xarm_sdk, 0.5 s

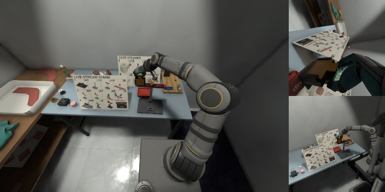R 546 212 1102, 47 -1 -88, 3 100 1, 30, tips 11 17 104, 19 60 105, 4 60 105. Base. Head 2 52. Camera 15 162 1543, 62 2 -78, 4 -100 0
arm.set_servo_cartesian([546.4, 211.7, 1102.2, 179.6, 28.4, 178.0])
arm.set_gripper_position(316)
arm.move_thumb(11.3, 17.3, 104.4)
arm.move_index(19.2, 59.7, 104.9)
arm.move_middle(4.5, 60.1, 105.0)
base.move(0.0, 0.0, 0.0)
head.move(2.3, 51.6)

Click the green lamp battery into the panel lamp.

arm.set_servo_cartesian([547.5, 211.4, 1107.0, 179.7, 28.2, 178.2])
arm.set_gripper_position(159)
arm.move_thumb(14.6, 47.2, 93.5)
arm.move_index(18.6, 45.8, 101.0)
arm.move_middle(4.5, 44.8, 99.1)
base.move(-0.2, 0.0, 0.0)
head.move(2.1, 51.4)
